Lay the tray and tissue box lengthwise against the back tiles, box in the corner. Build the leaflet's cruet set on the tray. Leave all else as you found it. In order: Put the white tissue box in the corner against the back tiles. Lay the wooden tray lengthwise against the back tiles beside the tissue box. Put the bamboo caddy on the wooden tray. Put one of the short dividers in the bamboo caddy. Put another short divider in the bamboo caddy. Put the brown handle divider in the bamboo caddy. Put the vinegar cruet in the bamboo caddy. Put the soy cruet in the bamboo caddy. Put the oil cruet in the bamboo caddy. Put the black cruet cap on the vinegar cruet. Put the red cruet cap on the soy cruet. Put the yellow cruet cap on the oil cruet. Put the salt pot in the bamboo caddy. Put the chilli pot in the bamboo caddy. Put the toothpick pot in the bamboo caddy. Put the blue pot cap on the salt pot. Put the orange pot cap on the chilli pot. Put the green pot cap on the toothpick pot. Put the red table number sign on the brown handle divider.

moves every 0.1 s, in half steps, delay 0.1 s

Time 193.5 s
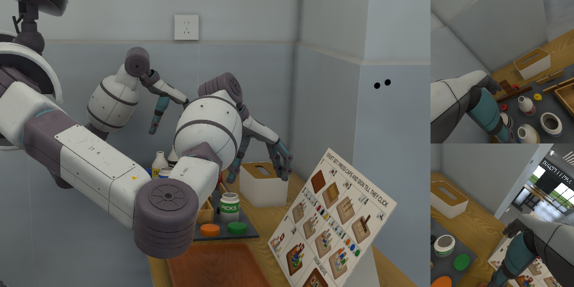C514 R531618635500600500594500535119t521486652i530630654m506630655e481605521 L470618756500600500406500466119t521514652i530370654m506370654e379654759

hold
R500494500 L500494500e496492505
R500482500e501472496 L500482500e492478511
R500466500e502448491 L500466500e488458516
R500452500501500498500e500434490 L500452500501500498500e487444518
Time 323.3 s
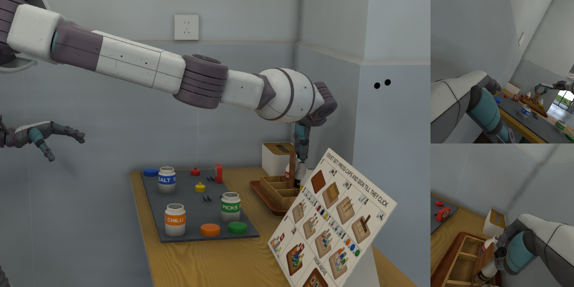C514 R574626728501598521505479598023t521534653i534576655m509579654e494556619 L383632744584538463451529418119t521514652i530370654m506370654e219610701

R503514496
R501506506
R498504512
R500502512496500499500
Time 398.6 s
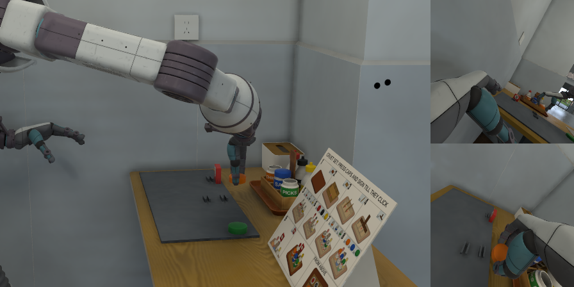C514 R522641710502600509510491599045t522524653i533588654m509590655e488546582 L383633743584538463451529418119t521514652i530370654m506370654e218608704

R582476580507516497500e522510575
R583478576505514497500e522510577
R583474574505514497500e519508580
R579478572504514499500e515510580
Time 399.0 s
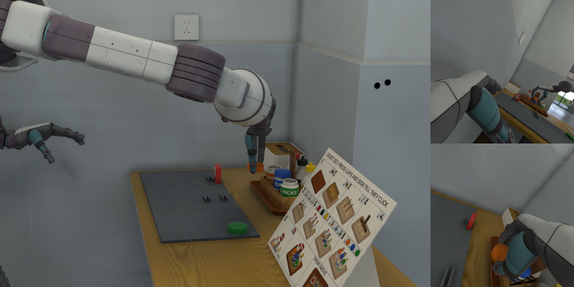C514 R539636729503599512522487597045t522524653i533588654m509590655e492548598 L383633743584538463451529418119t521514652i530370654m506370654e218608704

R569480562505514497500e511508571
R553488547503510496500e507506556
R530502525502506498500
R513514508
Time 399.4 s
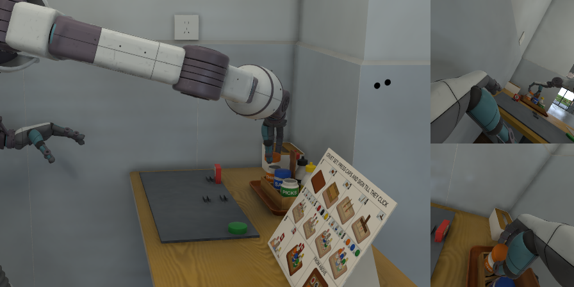C514 R553632742504599514530485594045t522524653i533588654m509590655e494550612 L383633743584538463451529418119t521514652i530370654m506370654e218608705

R503518496
R500512498500500498500
hold
hold
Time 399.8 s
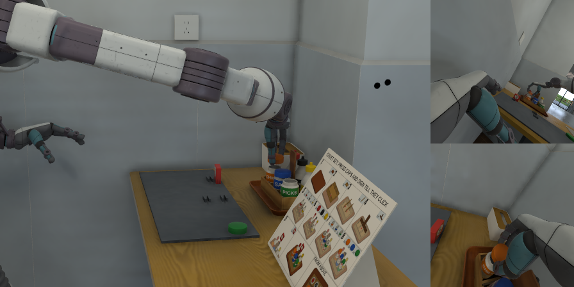C514 R555634742504599515531484594045t522524653i533588654m509590655e494552614 L383633743584538462451529418119t521514652i530370654m506370654e218608705

R500502500
hold
hold
hold
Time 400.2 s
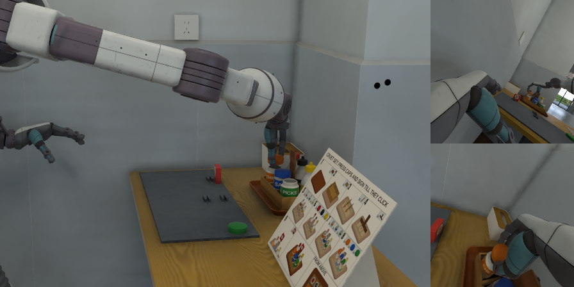C514 R554635743505599515531484594045t522524653i533588654m509590655e494552615 L383633743584538462451529418119t521514652i530370654m506370654e218608705

R497512495
R493522491
R493524491
R498514498
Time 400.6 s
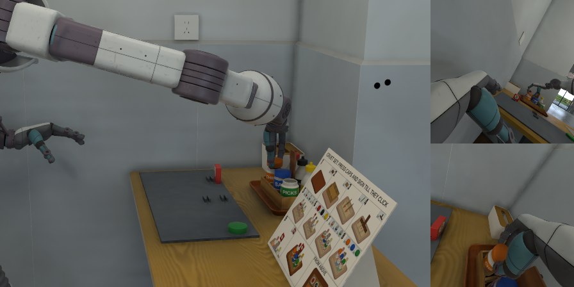C514 R554638741505599515531485594045t522524653i533588654m509590655e494553614 L383633743584538462450529418119t521514652i530370654m506370654e218608705

R503506507
R504504513
R504502513498500500500
R503502507494500501500
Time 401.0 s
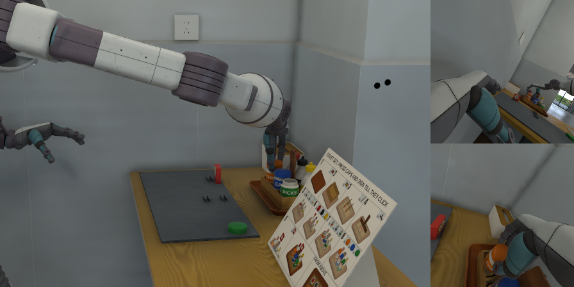C514 R554639743504599515531484594045t522524653i533588654m509590655e494554615 L383633743584538462451529418119t521514652i530370654m506370654e218608705

R502504502488500502500
R501504504483500505500t500515497i500495499m500491497
R501506504483500505500
R501506504483500505500
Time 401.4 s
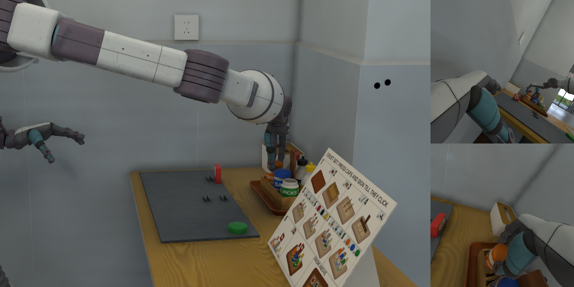C514 R554640743502600506531493595045t522524653i534588654m509590655e494553620 L383633743584538463451529418119t521514652i530370654m506370654e218608705

R502504500
R500500502496500501500
hold
hold
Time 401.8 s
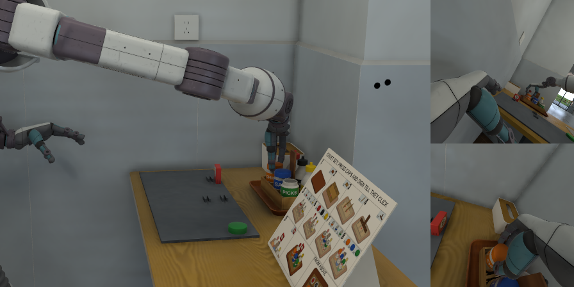C514 R554641743500600500531500595045t522524653i534588654m509590654e495552624 L383633743584538462451529418119t521514652i530370654m506370654e218608705

hold
R500502500t501524495i499490498m499487496
R500506500t502536490i498484496m499481493
R500512498t502538489m499480493e501498504
R500516498t503538489i498483496m499479493
R500520498t503538489
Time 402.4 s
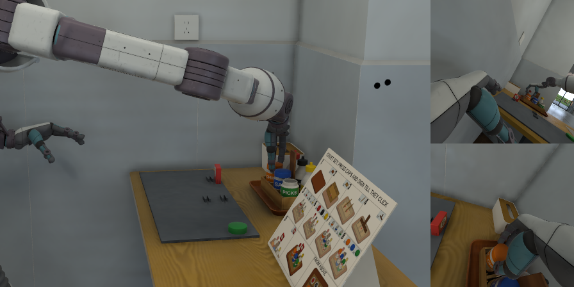C514 R554641743500600501531499595043t521525653i534587654m509589654e495552624 L382633743584538462451529418119t521514652i530370654m506370654e218608705

R500524500
R500528498
R500532498m500481494
R500536498
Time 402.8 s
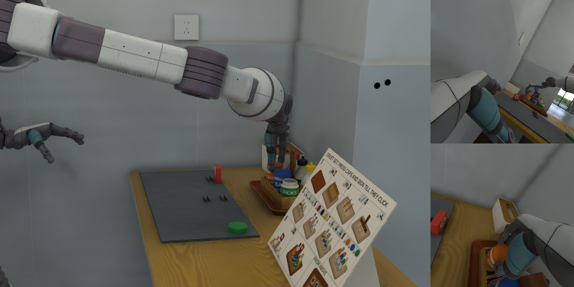C514 R554641743501600501531499595043t521524653i534586654m508589654e495552625 L382633743584538462451529418119t521514652i530370654m506370654e218608705

R500540498
R500544498
R500550498
R506508503500500500500 L506502503
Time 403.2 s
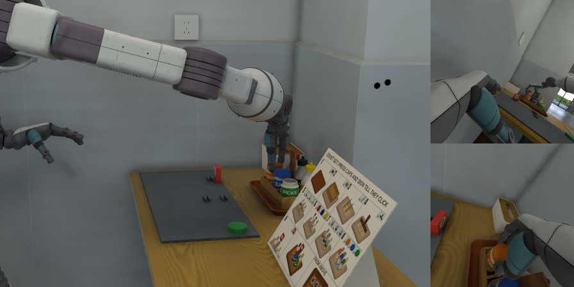C514 R554642743501600501532499595043t521524653i535586654m509589654e495553625 L382633743584538462451529418119t521514652i530370654m506370654e218608705

L508502503
hold
hold
hold
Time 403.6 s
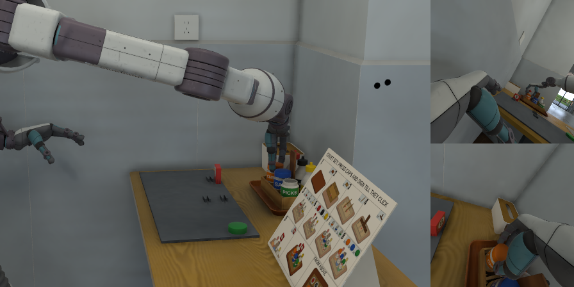C514 R555641744501600501532498595043t521524653i535585654m509588654e495553625 L383633743584538462451529418119t521514652i530370654m506370654e217608705

hold
R502506498t503532492i498487497m499485496
R502504498t501512498i499495499m500494499
Rt500499500i500501500m500499500
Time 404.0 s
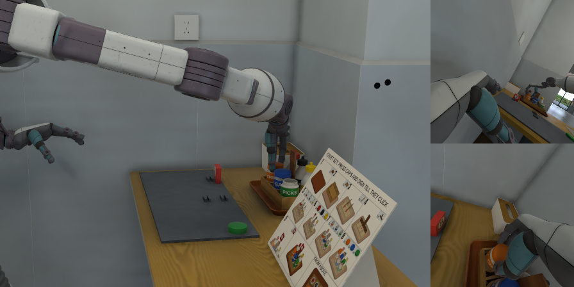C514 R555641744501600501532498595043t521524653i535586654m509589654e495553625 L382633743584538463451529418119t521514652i530370654m506370654e217608705

R500504500m501500500
Ri500501500m500501500
R500498498t500501500i500501500m500501500
R500476498t500499500i500503500m500503500
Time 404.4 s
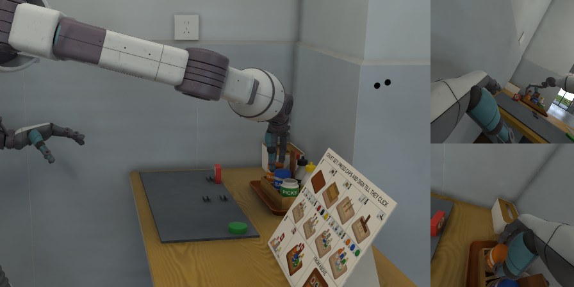C514 R555641744501600501532498595047t521521653i535587654m509590654e495553625 L383633743584538462451529418119t521514652i530370654m506370654e217608705

R500448498t500496500i500509500m500507500e506470489
R497416493t500493499i499511500m500511499e508454477
R491406480500502502500t500492500i499512500m500511500e506450461
R483440455500514502500t500495500i499507500m500506500
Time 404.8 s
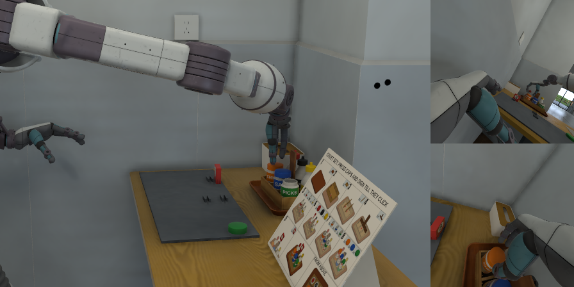C514 R555632744501600501532498595057t521518653i535595654m509597654e496548622 L383633743584538462451529418119t521514652i530370654m506370654e217608705

R475488429500528502500t500498500
R467526405500536502500
R462534397500538502500t500501500
R459536392500538502500
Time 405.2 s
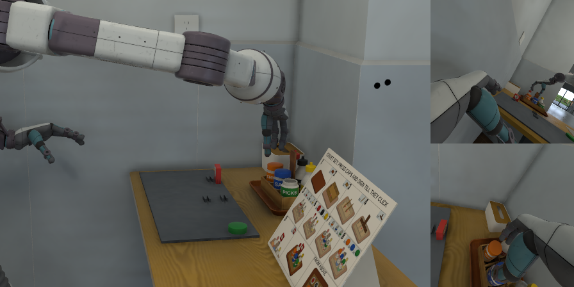C514 R550626731501600501546499589069t521513653i534602654m509603654e495542606 L383633743584538462450529418119t521514652i530370654m506370654e217608705

R457538392500540502500e473496404
R459536392500540500500e470496410
R459536392498538500500
R459538390498538502500
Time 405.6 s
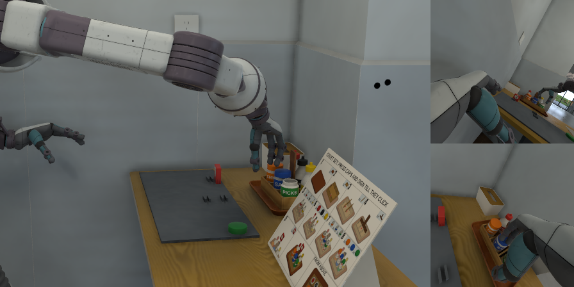C514 R543633709501600501568499573068t521514653i534602654m509603654e490541586 L383633743584538462450529418119t521514652i530370654m506370654e217608705

R459538390498538502500
R459538390500540502500
R459536392500538502500
R459538392498538502500
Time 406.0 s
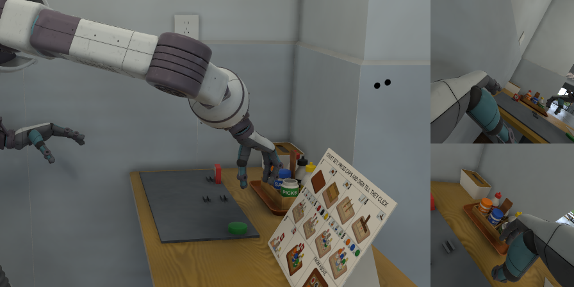C514 R535640687501600501585499553068t521514653i534602654m509603654e483541570 L383633743584538462450529418119t521514652i530370654m506370654e217608706

R461536392498538502500
R461536394498538502500
R462534398500536502500
R467528418500530500500
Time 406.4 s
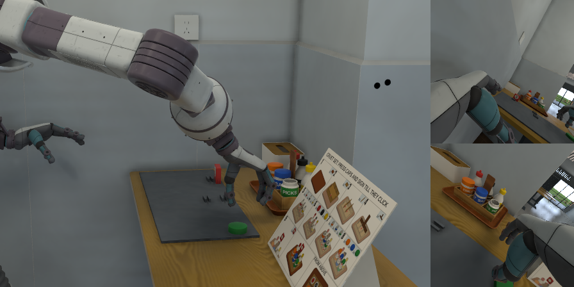C514 R528646668500600501595500531068t521514653i534602654m509603654e475539558 L383633743584538462450529418119t521514652i530370654m506370654e217608706

R477522440498522500500
R489512468498512500500
R496506487
hold
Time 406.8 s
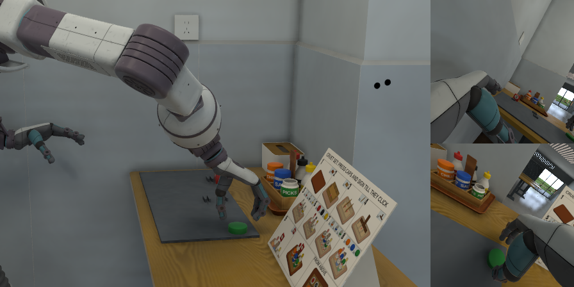C514 R522651652500600501599500512068t521514653i534602654m509603654e472537553 L383633743584538462451529418119t521514652i530370654m506370654e217608705

hold
hold
R498518500t500504500i500496500m500497500
R496534499t500505500i500495500m500495500
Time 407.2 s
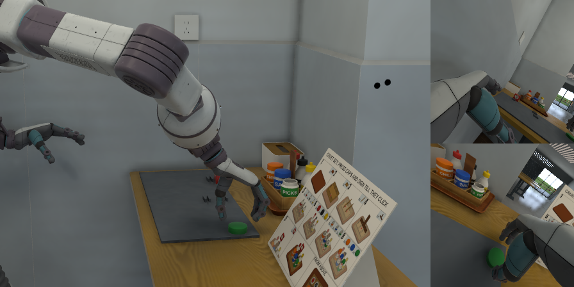C514 R522651652500600500599500512068t521514653i534602654m509603654e472537552 L383633743584538462451529418119t521514652i530370654m506370654e217608705

R494544499500502502500t500505500i500495500e513512518
R494536499t500504500i500495500m500495500
R498522500t500504500i500495500m500495500
Rt500504500i500495500m500495500
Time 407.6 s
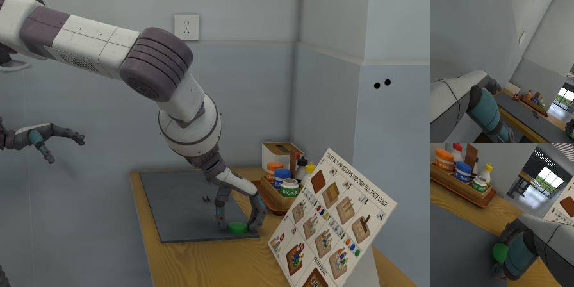C514 R521659652499600500599501511056t521519653i534596654m509597654e473539555 L383633743584538463451529418119t521514652i530370654m506370654e217608705

Rt500504500i500495500m500495500
Rt500504500i500495500m500495500
R498504500t500504500i500495500m500495500
Rt500499500i500495500m500495500
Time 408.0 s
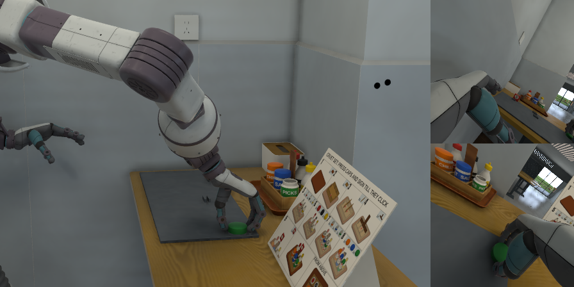C514 R521659652500600500599500511049t521522653i534592655m509592654e474539556 L383633743584538462451529418119t521514652i530370654m506370654e217608705

Rt500502500i500499500m500499500
Rt500508499i499497499m500498499
Rt501515498i499496499m500497499 L500500500
Rt501516498i499494499m500495499
Ri499492499m500493499
R502500500m500492498
R505486507
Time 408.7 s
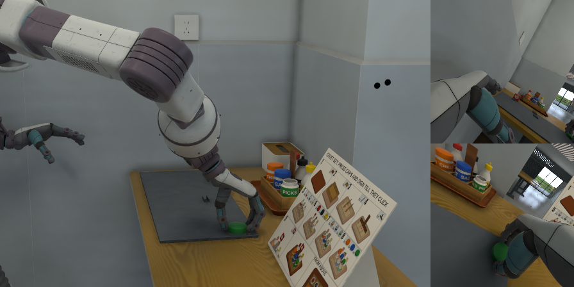C514 R521659652500600501599500511045t521525653i533591655m509590654e474539555 L382633743584538462451529418119t521514652i530370654m506370654e217608705

R514470516498504500500
R530460539499514496500
R545464560499526494500
R556466576497532493500
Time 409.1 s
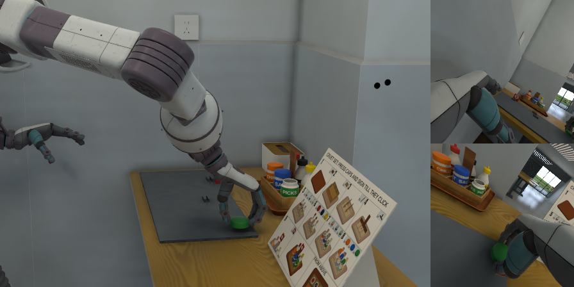C514 R524654655500600500600500507045t521524653i533590655m509589654e475539557 L383633743584538462451529418119t521514652i530370654m506370654e217608705

R561464583497534493500
R565464584497534493500e549528597
R565462584497536493500e548524605
R565460586495536491500e543522608
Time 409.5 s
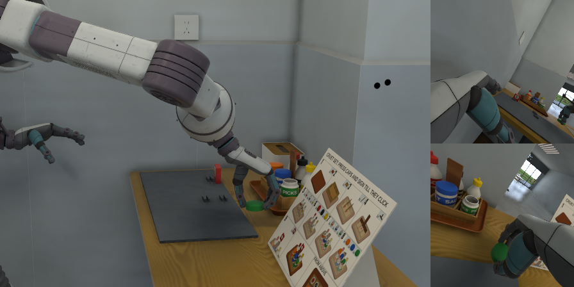C514 R535648670504600499599496485045t521524653i533590655m509589654e483546573 L383633743584538463451529418119t521514652i530370654m506370654e217608705

R561462585495534491500e538524614
R563462585497534491500e534522617
R563464583497534493500e529520620
R565462584497534491500e524516624
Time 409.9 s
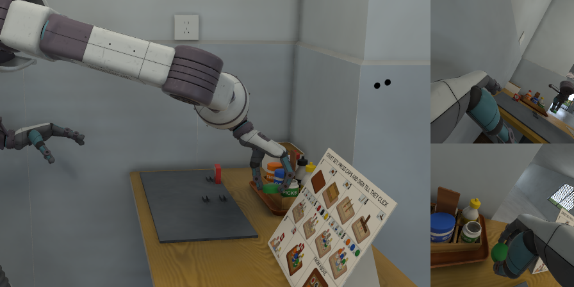C514 R548640687508600495592491462045t521524653i533590655m509589654e491550595 L383633743584538462451529418119t521514652i530370654m506370654e217608705

R562466579495532491500e518512623
R551470569497528493500e511508607
R538476553497520493500
R522494528499512496500
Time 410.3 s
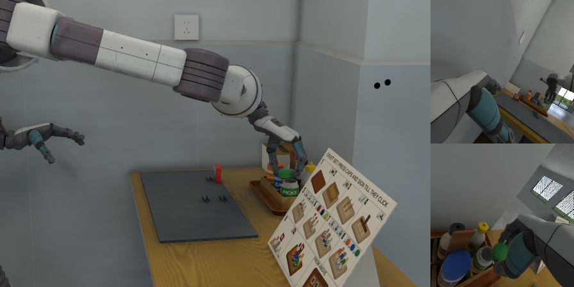C514 R559634701510599492582487444045t521524653i533590655m509589654e494552618 L383633743584538463451529418119t521514652i530370654m506370654e217608705

R509512510
R502516498
R500512498
hold
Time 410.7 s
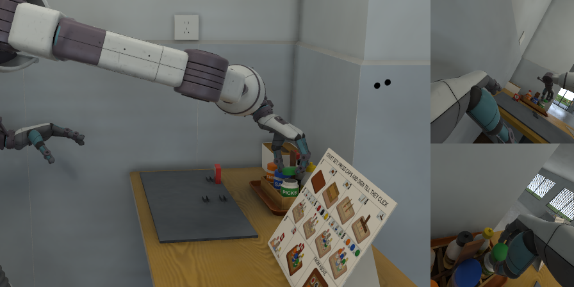C514 R563633706511599490577485438045t521524653i533590655m509589654e494554625 L382633743584538462450529418119t521514652i530370654m506370654e217608706

hold
hold
R500502500
hold
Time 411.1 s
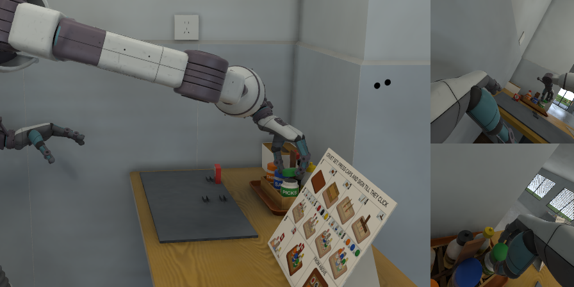C514 R563634706511599490577485439045t521524653i533590655m509589654e494554625 L383633743584538462451529418119t521514652i530370654m506370654e217608706

hold
hold
R495514505
R492526509500498498500
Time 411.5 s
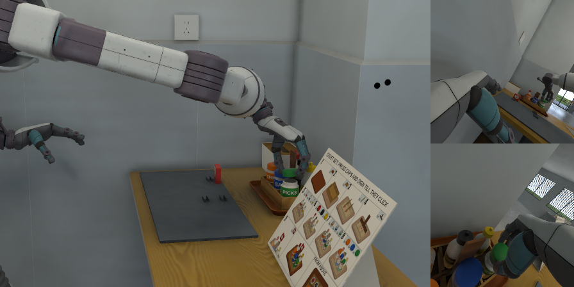C514 R563635706511599490577485439045t521524653i533590655m509589654e494554625 L383633743584538462450529418119t521514652i530370654m506370654e217608706

R492528509
R497516504
R505506497
R510504491
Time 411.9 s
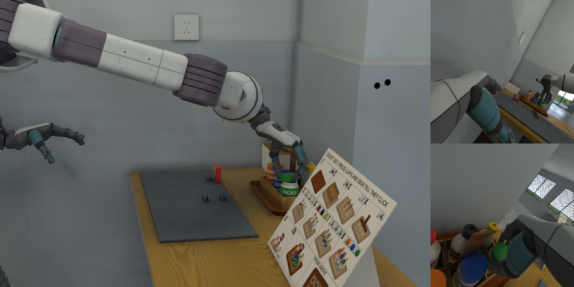C514 R562639707512599491578485439045t521524653i533590655m509589654e494557626 L383633743584538462451529418119t521514652i530370654m506370654e217608706

R510502491502500502500
R505504495503500505500
R502506498509500510500
R502506498512500514500e502492486
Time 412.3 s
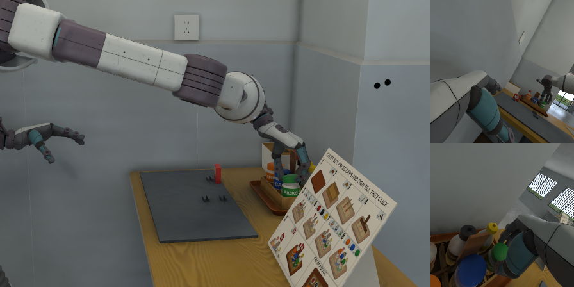C514 R563640706510599492578487439045t521524653i533590655m509589654e494557625 L383633743584538462451529418119t521514652i530370654m506370654e217608706

R505504497512500514500
R503504496510500514500
R500504498507500509500
hold
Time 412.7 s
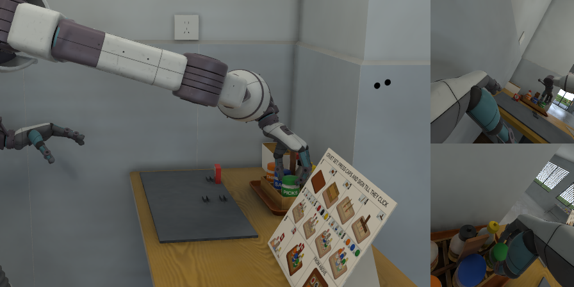C514 R563641706501600500579499438045t521524653i533590655m509589654e494556623 L383633743584538462450529418119t521514652i530370654m506370654e217608706

hold
Rt501519496i500491498m499491497
R500508500t502530492i499485497m499486496
R500512500t503537489i499482496m499483494
R500516500t503537489m499482494
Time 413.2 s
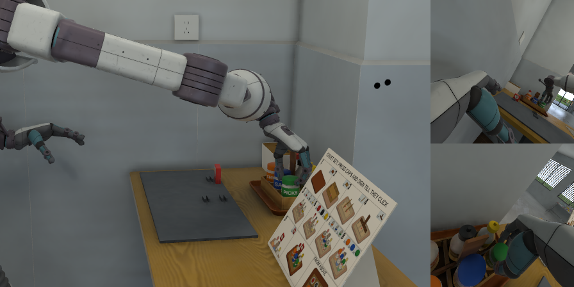C514 R563641706500600500579500438044t521525653i534590654m509589654e494556622 L382633743584538462450529418119t521514652i530370654m506370654e217608706

R500520500t504537489i498480496m499481494
R500524500i497480495
R500528500m500481494
R500532500
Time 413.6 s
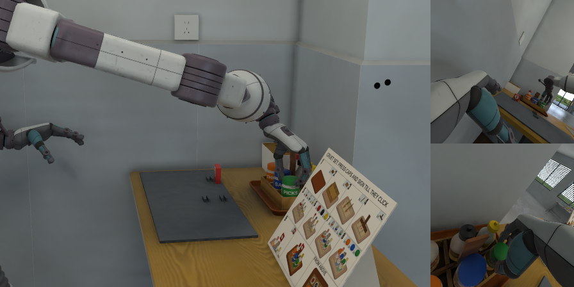C514 R563642706500600500579500438043t521526653i535590655m508589654e494557623 L382633743584538462451529418119t521514652i530370654m506370654e217608706

R500536500
R500540500
R500544500
R500550500
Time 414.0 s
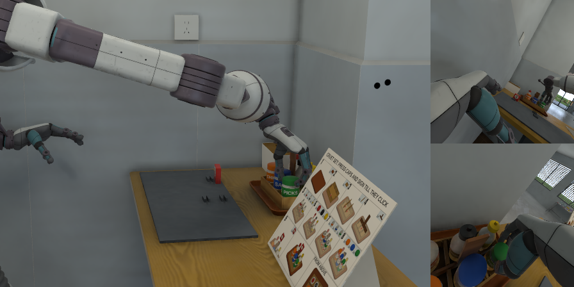C514 R563642706501600501579500438043t521526653i534589654m509589654e493557623 L382633743584538462451529418119t521514652i530370654m506370654e217608706

R506506501500500502500 L508502501
hold
L508498503
hold
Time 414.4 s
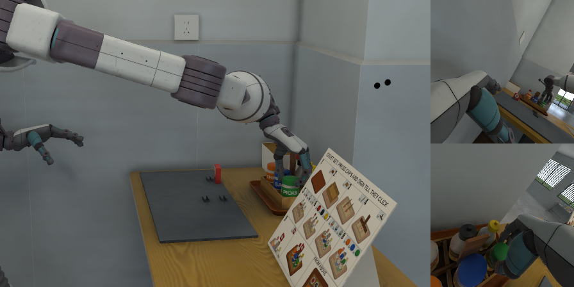C514 R564642706500600500579500438043t521525653i534588654m509588654e494558623 L382634743584538462450528418119t521514652i530370654m506370654e217608706

hold
hold
R504504503t503533491i498484496m500485495
R502502500t501514498i499493499m500493499
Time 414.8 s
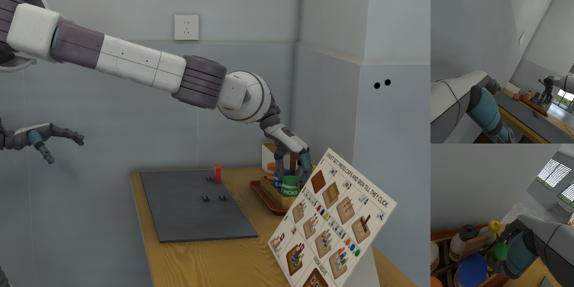C514 R564642706500600501579500438043t521525653i534589654m509588654e493557623 L382633743584538462451529418119t521514652i530370654m506370654e217608706

R502502500t500499500i500501500m500499500
Rm500501500
R500502500i500501500
R500498500t500501500i500501500m500501500
R500476500t500499500i500502500m500502500
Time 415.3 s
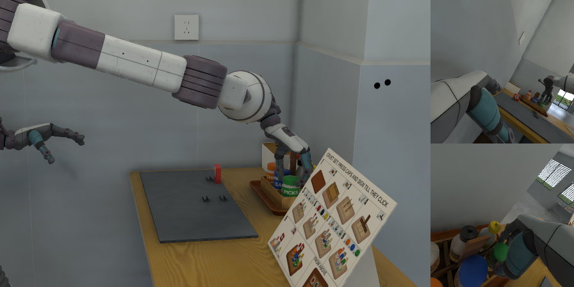C514 R564642706500600501579500438047t521522653i534590654m509590654e493557623 L383633743584538462451529418119t521514652i530370654m506370654e217608706

R496454501500498500500t500495500i500506500m500506500
R470452511500492500500t500494499i499507500m500508500e503474480
R438472522500484500500t500496500i499505500m500506500e502482478
R411494534500476500500t501500500m500502500e500494478
